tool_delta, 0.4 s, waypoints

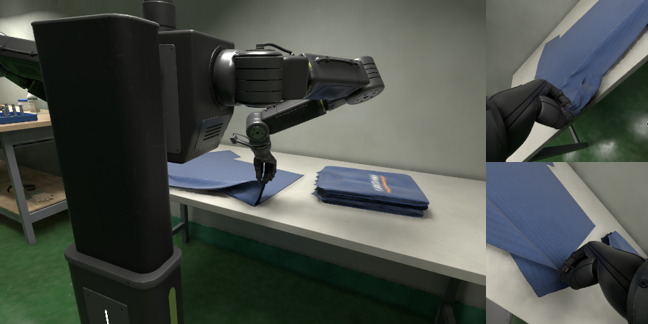R 61 323 840, -9 98 -18, 45 20 87, 0, tips 13 38 102, 18 49 105, 3 48 104, -11 44 102, -24 46 92. L -419 311 952, -4 100 -8, -48 -9 -87, 0, tips 13 -36 102, 18 -49 105, 3 -48 105, -10 -44 102, -24 -46 92. Base. Camera 408, 0 30 96, 100 -1 0

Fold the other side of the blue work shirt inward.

R500497501501500499501t501507497i500493498m500499500r500500500l500500500 L501512516502500499501t500494498i500506498m500501499r500499500l500500500 B500500500
